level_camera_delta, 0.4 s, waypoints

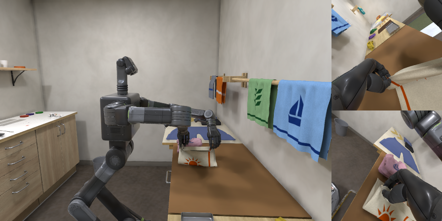R 97 469 1283, 1 100 4, 14 -4 99, 0, tips 16 42 123, 21 57 126, 4 56 125, -12 49 121, -28 53 109. L 296 471 1249, 0 100 -10, -2 10 100, 0, tips 16 -43 122, 20 -58 125, 4 -56 124, -12 -52 122, -28 -54 110. Base. Camera 1390, 0 18 98, 100 1 0

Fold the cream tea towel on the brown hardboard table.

R503532539497483500500t500511496i499491497m500497499r500500500l500500500 L505532531497503500500t501487494i500511496m500503499r500500500l500500500 B500500500
